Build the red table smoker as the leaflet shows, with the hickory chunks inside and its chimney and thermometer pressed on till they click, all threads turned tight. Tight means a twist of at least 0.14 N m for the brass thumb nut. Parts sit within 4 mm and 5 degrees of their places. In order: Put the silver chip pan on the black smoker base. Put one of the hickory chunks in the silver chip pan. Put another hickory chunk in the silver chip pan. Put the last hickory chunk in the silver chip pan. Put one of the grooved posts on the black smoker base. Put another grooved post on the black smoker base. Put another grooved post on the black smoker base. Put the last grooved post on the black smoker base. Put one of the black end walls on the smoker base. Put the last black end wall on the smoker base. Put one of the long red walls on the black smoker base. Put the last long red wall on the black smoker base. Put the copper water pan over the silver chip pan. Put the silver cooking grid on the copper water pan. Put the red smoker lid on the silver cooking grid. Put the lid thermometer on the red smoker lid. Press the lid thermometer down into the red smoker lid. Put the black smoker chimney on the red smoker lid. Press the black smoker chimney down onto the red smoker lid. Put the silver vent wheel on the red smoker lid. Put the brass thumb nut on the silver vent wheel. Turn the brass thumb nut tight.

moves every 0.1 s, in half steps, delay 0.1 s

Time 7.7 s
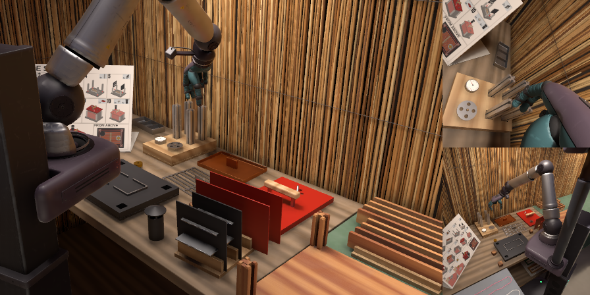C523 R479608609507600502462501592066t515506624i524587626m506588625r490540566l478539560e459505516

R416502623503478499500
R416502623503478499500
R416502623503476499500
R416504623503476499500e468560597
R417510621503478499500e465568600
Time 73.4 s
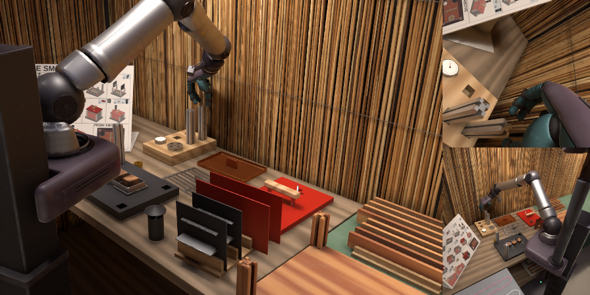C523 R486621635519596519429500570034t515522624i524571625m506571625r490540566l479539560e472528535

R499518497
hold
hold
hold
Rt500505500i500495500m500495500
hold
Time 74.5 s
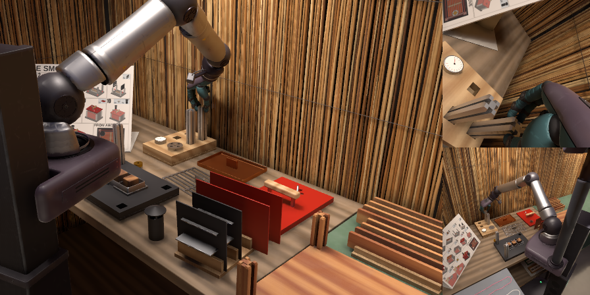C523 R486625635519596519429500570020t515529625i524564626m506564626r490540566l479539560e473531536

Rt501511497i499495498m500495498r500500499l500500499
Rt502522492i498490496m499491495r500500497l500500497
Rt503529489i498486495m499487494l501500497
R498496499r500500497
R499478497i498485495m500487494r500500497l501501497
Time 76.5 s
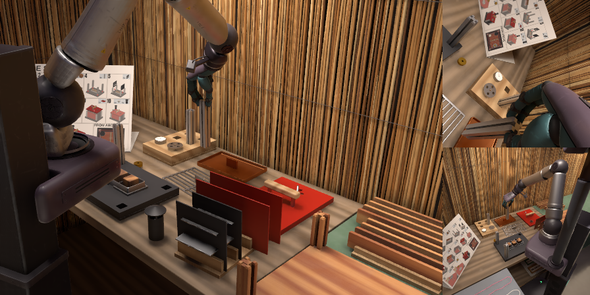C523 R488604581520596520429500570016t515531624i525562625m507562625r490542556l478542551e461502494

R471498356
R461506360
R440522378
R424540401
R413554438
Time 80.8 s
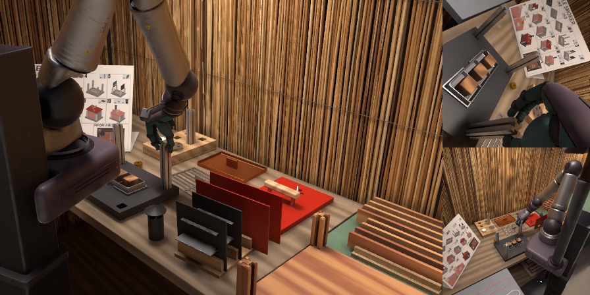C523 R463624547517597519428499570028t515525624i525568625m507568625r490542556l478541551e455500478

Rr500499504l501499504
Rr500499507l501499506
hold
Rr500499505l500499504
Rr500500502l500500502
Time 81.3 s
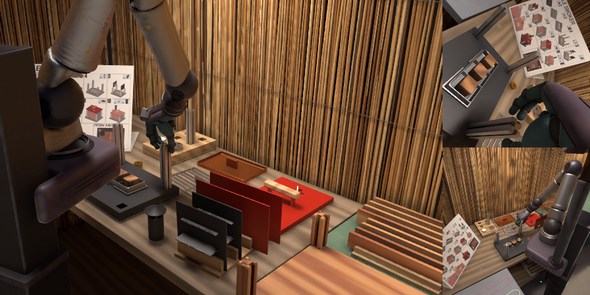C523 R463624547517597519428499570034t515522624i524571625m506571625r490541564l479539558e455500478

R498490499r500500501
R498472499
R499456502500504500500
R501452507499516502500
R501456518497528503500
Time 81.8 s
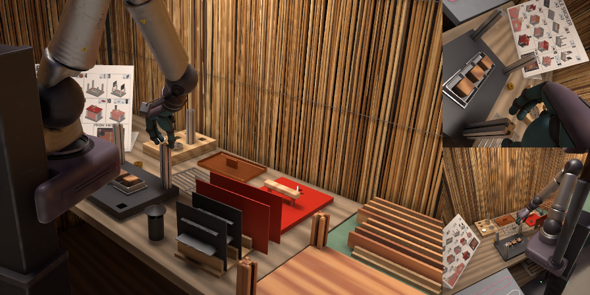C523 R463620547517597519429499571034t515522624i524571625m506571625r490541566l479539559e451498478

R502466527496540505500
R502474536495546507500
R505482541495550507500
R505486545497550507500
R505488545497550507500
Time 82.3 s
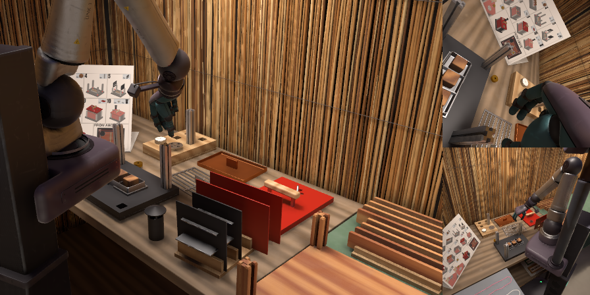C523 R464614553518598511452499588034t515522624i524571625m506571625r490541566l479539559e441493482

R505490545497550507500
R507490546497552507500
R507492546499552508500
R507492546499552508500
R507492546501552509500
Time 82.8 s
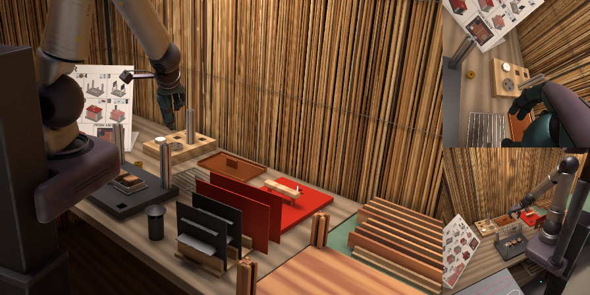C523 R466612562515599503486499599034t515522624i524571625m506571625r490541566l479539559e438492486

R507492546501550509500
R508494544501550507500
R508494542501548507500
R507496540501546507500
R507496535501540507500
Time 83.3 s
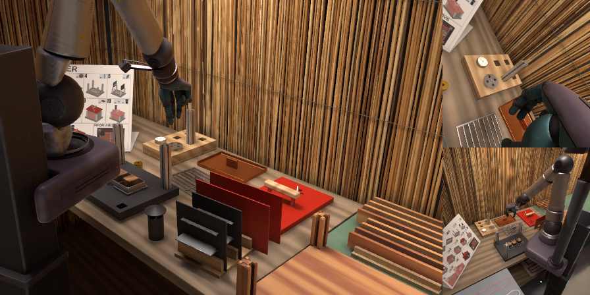C523 R467611571509600499521499598034t515522624i524571625m506571625r490541566l479539559e436491493

R504496532502536505500
R504496528502532505500
R502496527503530503500
R504496526503530503500
R503496525503530503500e444504552
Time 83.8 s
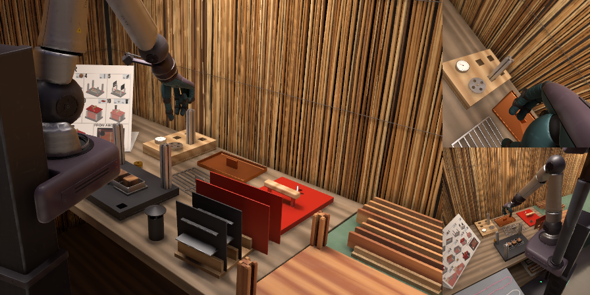C523 R468611578504600499544499590034t515522624i524571625m506571625r490541566l479539559e429491504

R504496526503530503500e438506556
R504496528503532503500e430510560
R506498528502536505500e424516564
R506498533504540506500e412524572
R507498535505544504500e395536580
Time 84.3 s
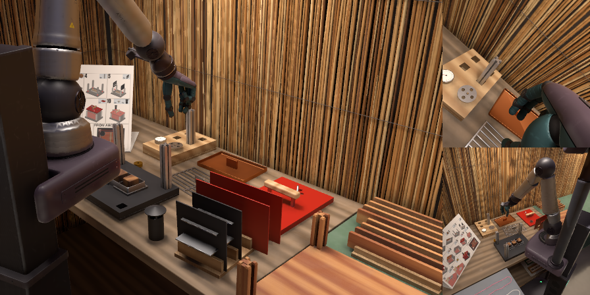C523 R469611584500600500563500577034t515522624i524571625m506571625r490541566l479539559e417492516

R507496540507548505500e381550587
R506496542507550503500e374564589
R508494544507552503500e373578588
R508494544507552503500e379590584
R508496542507552503500e385600578
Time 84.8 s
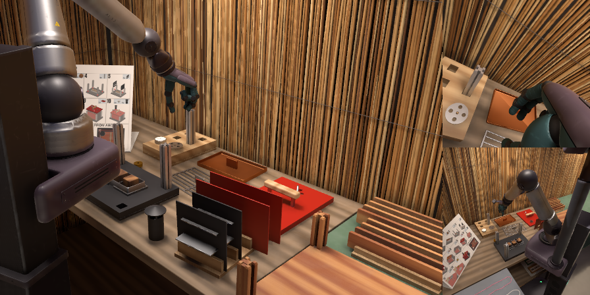C523 R471611592497600504585500552034t515522624i524571625m506571625r490541566l479539559e395502534

R506498542509552504500e397608572
R506498542510552502500
R506498542510552502500
R506500542508550501500
R506502542508550501500
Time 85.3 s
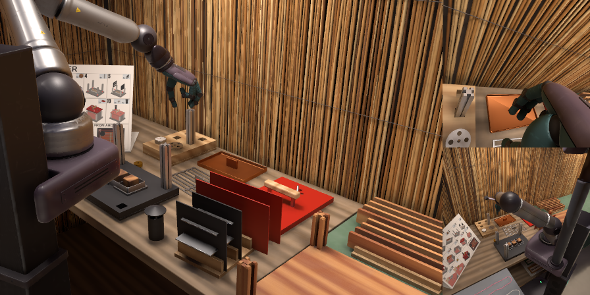C523 R472610601498599511598500518034t515522624i524571625m506571625r490541566l479539559e375523549

R506502542509550499500
R506502542509552499500
R507502540509552499500
R507502540509552499500
R507504540510552498500
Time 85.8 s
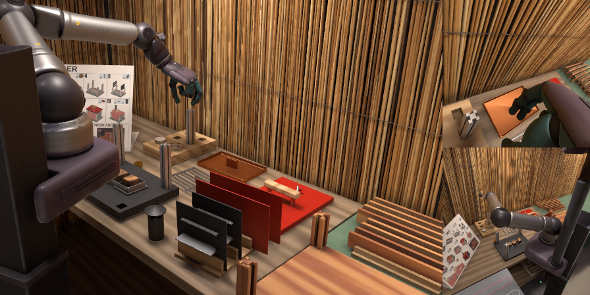C523 R474611611503599516599499483034t515522624i524571625m506571625r490541566l479539559e369544559

R505504541510552498500
R503504534508542497500
R502502520505526498500
R503500508
R502498501502504501500
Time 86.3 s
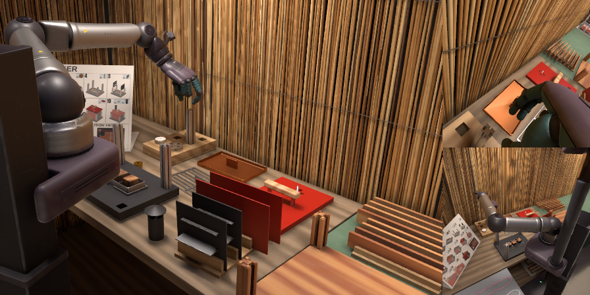C523 R475612618511598519590499456034t515522624i524571625m506571625r490541566l479539559e372556565

hold
hold
R504500510504516500500
R505502524507532499500e529538525
R507506531508542497500
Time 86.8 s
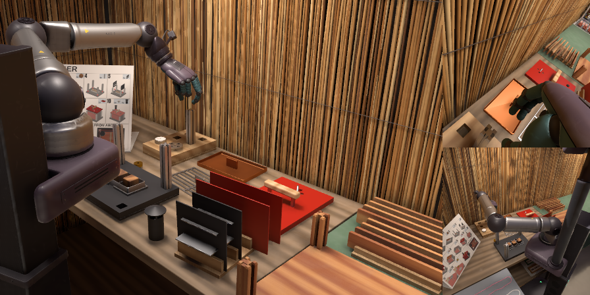C523 R475612619511597520587500451034t515522624i524571625m506571625r490541566l479539559e373557565

R506510533506542496500
R505510524503534497500
R502508516503526499500
R501506507503516499500
hold
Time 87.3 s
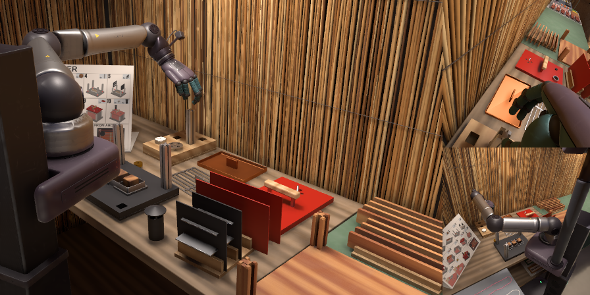C523 R476614625518596520573500431034t515522624i524571625m506571625r490541566l479539559e380564570

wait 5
R502498496
hold
hold
R503510497
R503526497
R503542497
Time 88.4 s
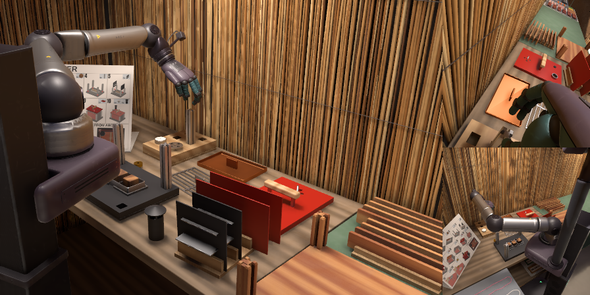C523 R477615625519596520571500430034t515522624i524571625m506571625r490541566l479539559e381565571

R503552497
R502548496
R502540496
R502524496
R502512496
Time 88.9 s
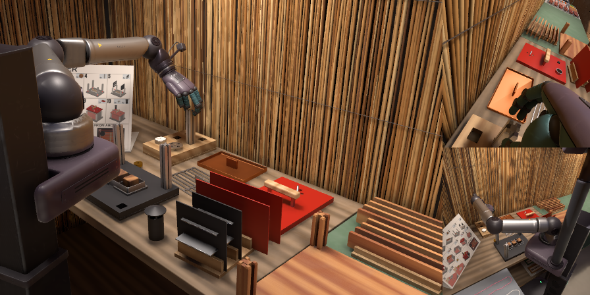C523 R477624625519596520571500430034t515522624i524571625m506571625r490541566l479539559e381569571

hold
hold
hold
Rt500505500i500495500m500495500
hold
Rt500505500i500495500m500495500
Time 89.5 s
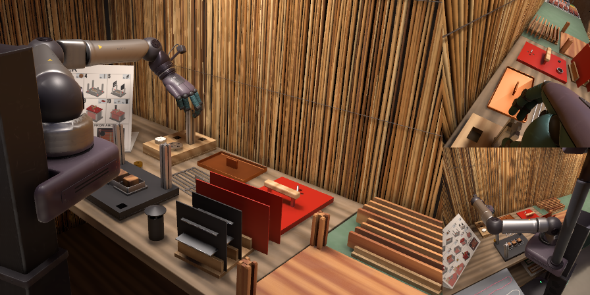C523 R477625625519596520571500430030t515524624i524569625m506569625r490541566l479539559e381570571

Rt500504500i500495500m500495500
Rt500504500i500495500m500495500
Rt500504500i500495500m500495500
Rt500499500i500494500m500495500
Rt500506498i499497499m500498499
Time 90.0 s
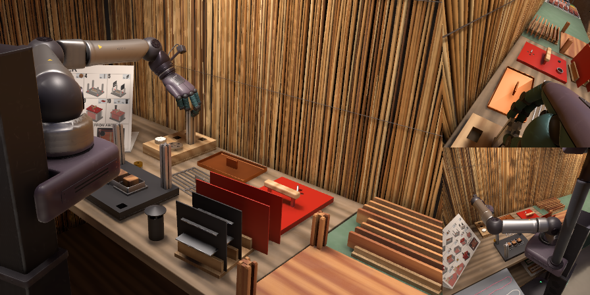C523 R477625625519596520571500430019t515528625i524562626m506562626r490541566l479539559e381570571

Rt501518494i498493497m500494496r500500498l500500498
Rt503529490i498490496m499490495r500500497l501500497
R501496498t504529489i498488495m499488494
R502478496i498486495r500500497l501501497
R502458496m499487494r500500497e499486497
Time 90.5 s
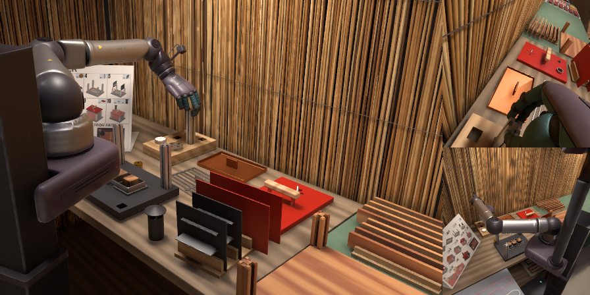C523 R477625625519596520571500430016t515531624i523562625m506562625r490540563l479539557e381570571

R499434491500494500500t503526490l500500498e493470495
R497424486500484500500r500500497l500500498e481462488
R493430471500470500500
R488444456500460500500r500501497l500501498
R484460444500452500500
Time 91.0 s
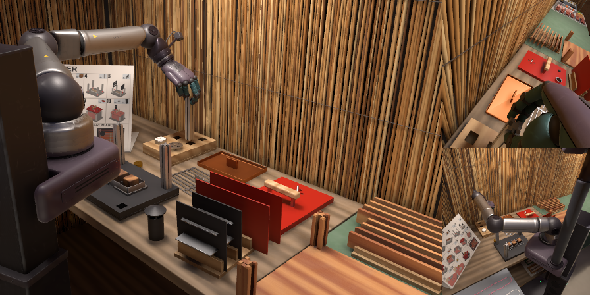C523 R476613623517596522578500437016t515531624i523562625m505562625r491540559l479540553e378564569

R483470437500450500500
R482476434500448500500r499501498l500501499
R480480433500448500500e453426441
R480482433500448500500e465414438
R480484433501450498500e479402435
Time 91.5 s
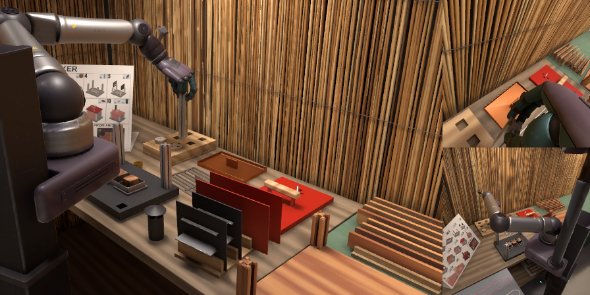C523 R472607611508596526595501468016t515531624i523562625m505562625r490542556l478542551e366550559

R480486433501450498500e497386429
R481488431498450499500e516374424
R481488431498448499500e539364417
R478488432500448500500e564354408
R478490432500448500500e591350397
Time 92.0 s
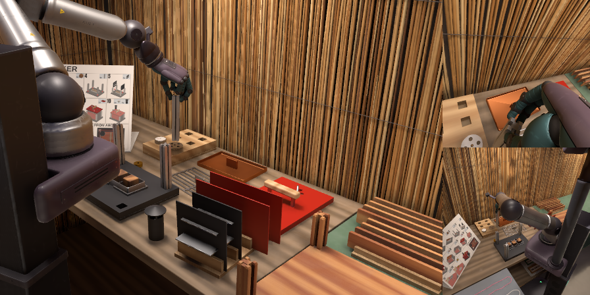C523 R467605599499596528600500503016t515531624i523562625m505562625r490542556l478542551e366527545

R478490432500448500500e619352385
R480492433500448500500e645364374
R480492433500448500500e662382366
R481494436500450500500e663410364
R482492440500452500500e650436369
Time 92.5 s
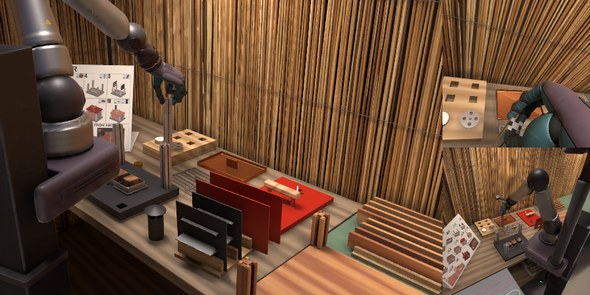C523 R462604585489596525592501538016t515531624i523562625m505562625r490542556l478542551e389497521

R483492447502456501500e622462384
R484490454503462499500e589478405
R487490458503466499500e555488425
R487492458501466498500e531494441
R485492453501460498500
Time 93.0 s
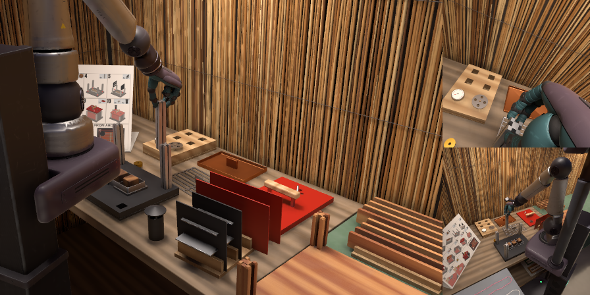C523 R458603575482596521578501562016t515531624i523562625m505562625r490542556l478542551e412488498

R482496445501454498500
R480496440500450500500
R479498437500448500500
R479498435500448500500
R479500435500448500500
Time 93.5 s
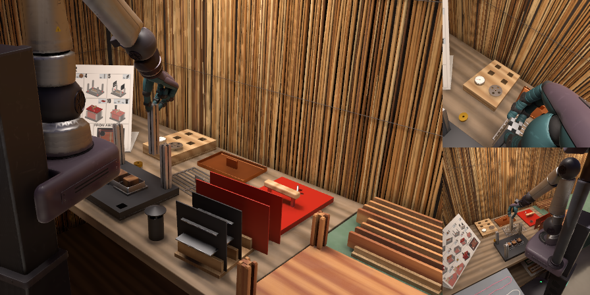C523 R453602564477596515554500584016t515531624i523562625m505562625r490542556l478542551e413488489

R479502435500448500500
R479502437501448503500
R479504437499448502500
R479504437499448502500
R479506437500448500500
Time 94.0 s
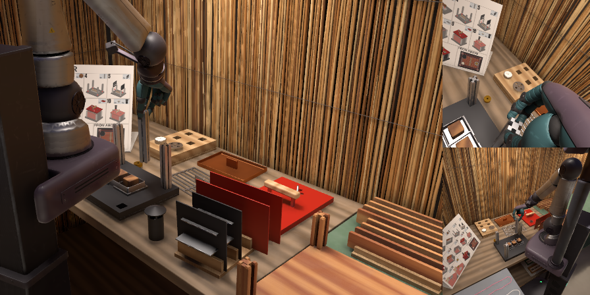C523 R448603551473596506521500598016t515531624i523562625m505562625r490542556l478542551e412488487

R477506436500448500500
R477508436500448500500
R477510436499448502500
R479512437499448502500
R478514439499448502500
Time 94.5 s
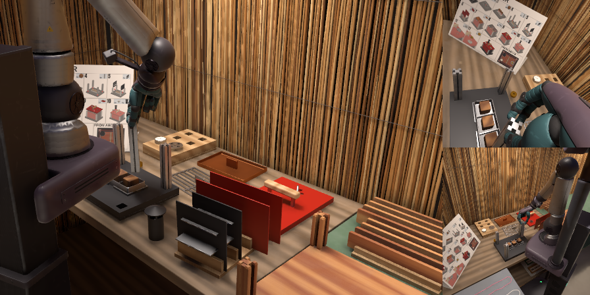C523 R443604539473596496485500599016t515531624i523562625m505562625r490542556l478542551e413488491

R480518440499448502500
R477522441500448500500t502526490i498485494m500488495r500501500
R478526443500448500500
R478532448500450500500
R484538456499452502500e531516576
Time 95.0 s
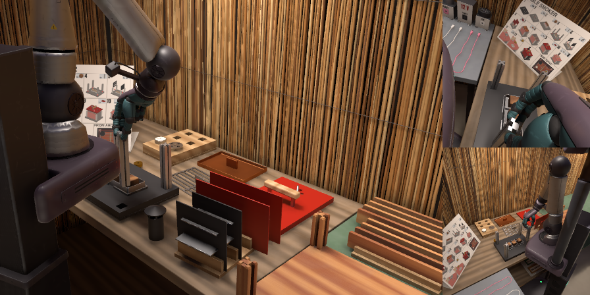C523 R439609526476596486450500587016t514531624i523562625m506562625r490543556l478542551e417489500

R488538467499458502500e531518576
Re523514555
R498512490500486500500
hold
hold
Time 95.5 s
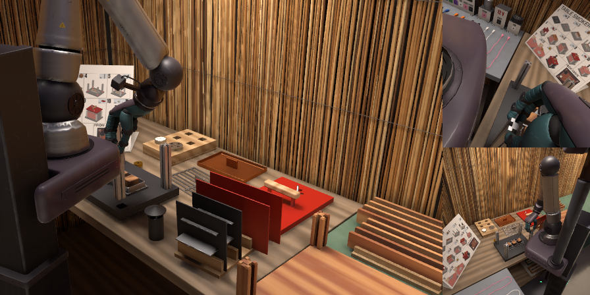C523 R437614521479596481433500574016t514531624i523562625m506562625r490543556l478542551e423491511

R499500497
hold
R501504498500496500500
R502510496500490500500
R502512496500488500500
R501508498
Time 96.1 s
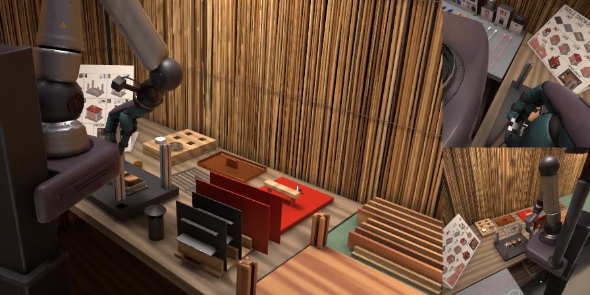C523 R436615521480596481431500572016t514531624i523562625m506562625r490543556l478542551e424492513

hold
hold
hold
R502502496501502498500
R502506494503502497500
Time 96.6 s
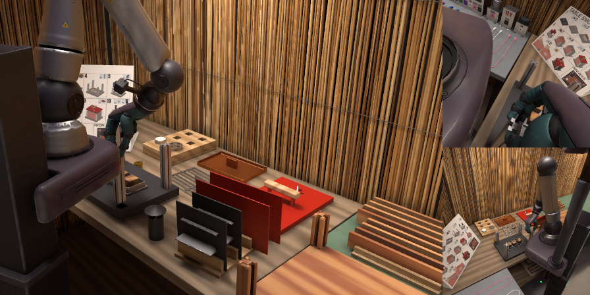C523 R437616521481596480428500570016t514531624i523562625m506562625r490543556l478542551e425492515

R503510493
R502512494503502497500t504526490m500487494
R502512496
R501514498
R501514498
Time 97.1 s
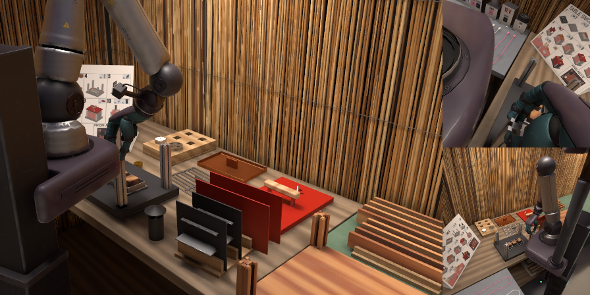C523 R437619520482597482429500571016t514531624i524561625m507562625r490543556l478542551e426493516

R500514500
R501514498
R501514498
R501514498
R500514500
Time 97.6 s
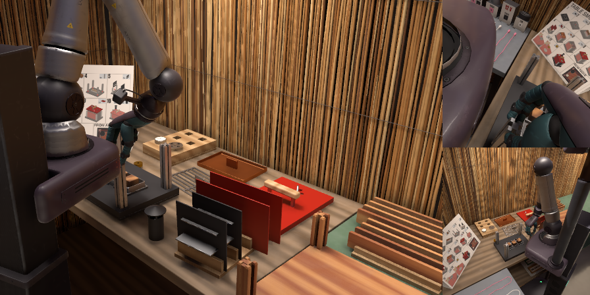C523 R437622520482597482429500571016t514531624i524561625m507562625r490543556l478542551e429495519

R498514499
R499512497
hold
Rt505526490
hold
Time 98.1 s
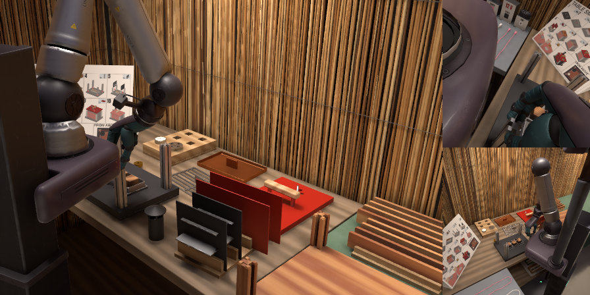C523 R437624520482597482429500571016t514531624i524561625m507562625r490543556l478542551e432496523

hold
hold
hold
R500500500
hold
hold
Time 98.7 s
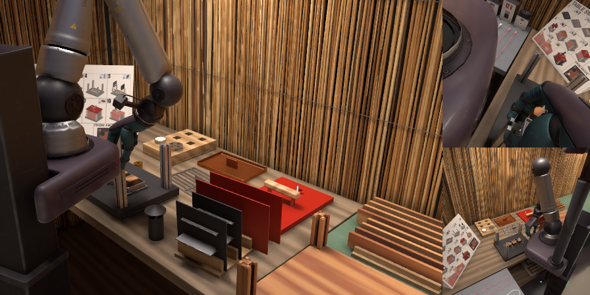C523 R437624520482597482429500571016t516530624i524562625m507561625r490543556l478542551e432496523

hold
Rt502520493i498489496m499491496
Rt501507498i499496499m500497499
R502500496t500499500i500501500m500501500
Rt500497500i500503500m500503500
Rt500496500i500505500m500505500
Rt500493500i500509500m500509500r500499502l500499501
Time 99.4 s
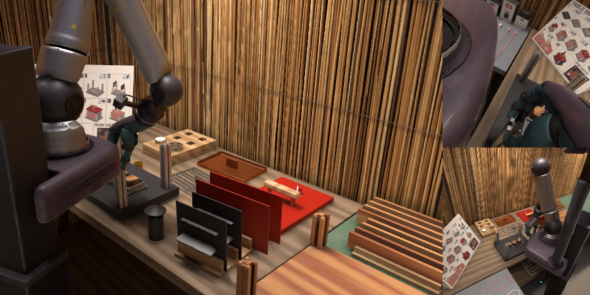C523 R437624520482597482429500571021t515528624i523564625m507564625r490543556l478542551e432496523

Ri500507500r500498506l501497503
Rt500497500i500504500m500504500r500499504l500499504
Rr500499503l500499503
Rr500500502l500500502
R499498497m499500500l500500502
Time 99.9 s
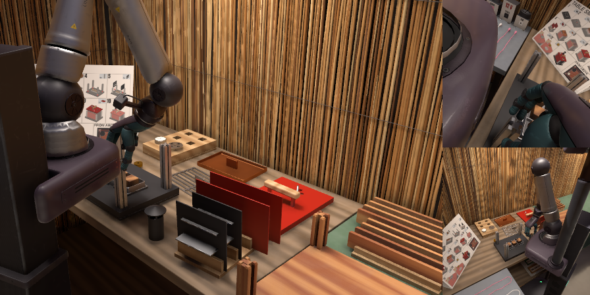C523 R437624520482597482429500571034t515522624i523571625m507571625r490541561l478540555e432497523

Rr500500502
R501496498r500500502l501500502
R501482498r500500502l501500502
R501464498r500500502
R499442497r500500502l500500501
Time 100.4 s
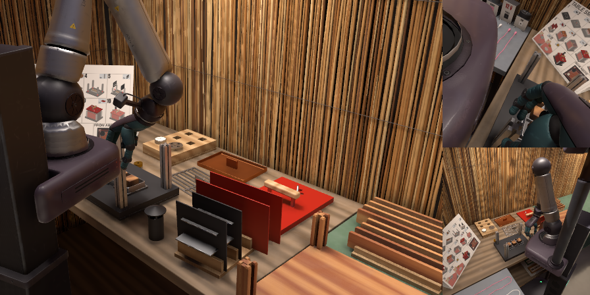C523 R437623520482597482429500571034t515522624i523571625m506571625r490541564l479540558e431496522

R499428497l500499501
R499432497
R501444498
R501464498
hold
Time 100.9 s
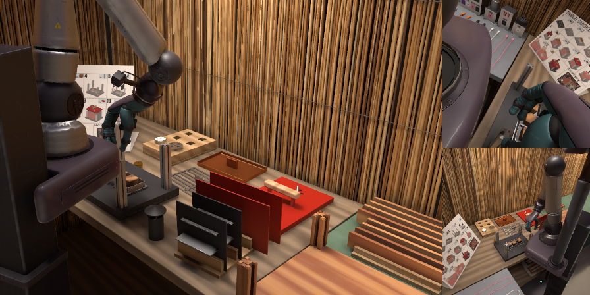C523 R437611520483597482429500571034t515522624i523571625m506571625r490541566l478539559e420490506

hold
R501498498
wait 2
B497500500
B487500500
B472499500
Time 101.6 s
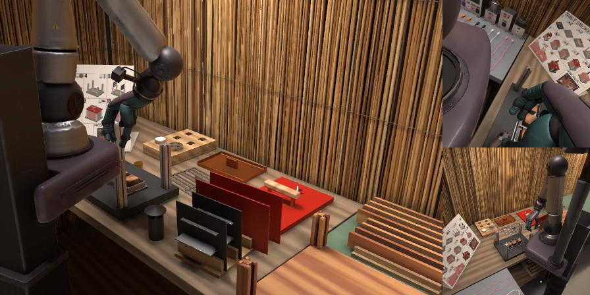C523 R437609520482597482429500571034t515522624i523571625m506571625r490541566l478539559e419489502

B458499500
B448499500
B442499501
B440499501
B443499500
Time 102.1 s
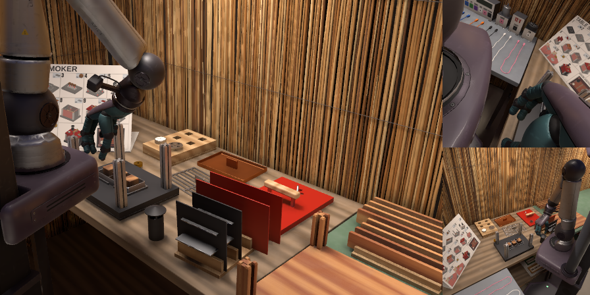C523 R428609498482597482429500571034t515522624i523571625m506571625r490541566l478539559e409489481

B448500500
B457500500
B469499500
B483499500
hold
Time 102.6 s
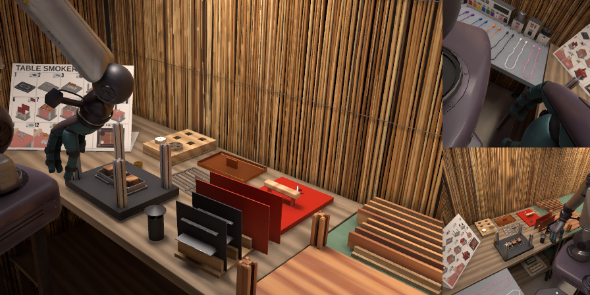C523 R417609474482597482429500571034t515522624i523571625m506571625r490541566l478539559e399489457

hold
hold
hold
hold
hold
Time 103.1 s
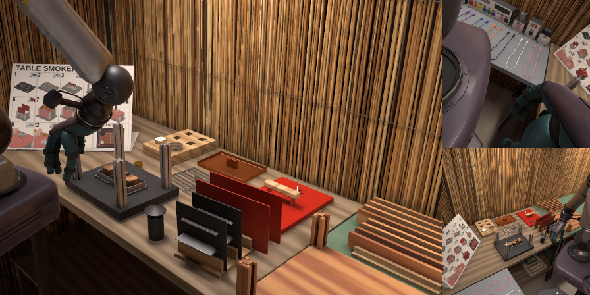C523 R417609474482597482429500571034t515522624i523571625m506571625r490541566l478539559e398489456

hold
hold
R512500498500506500500t500504500i500496500m500496500
R527500498503514499500
R547500496503524497500i500496500m500496500
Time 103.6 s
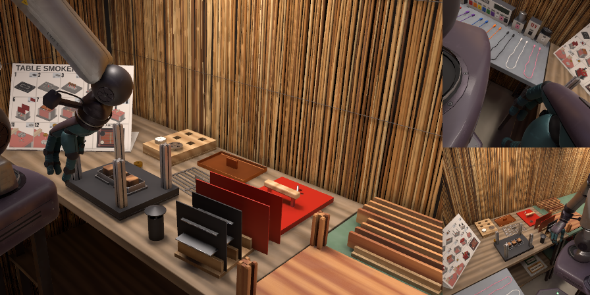C523 R417609474482597482430500572031t516524624i523570625m506569625r490541566l478539559e398489456

R562500496506534496500t499503500i500496500m500496500
R576500495506542496500t499503500
R585500494507546494500t500501500i501500500m500501500
R589500494505548493500t501506499i500497499m500497499r500500499
R591502495506548492500t500502500i500499500m500499500r500499500
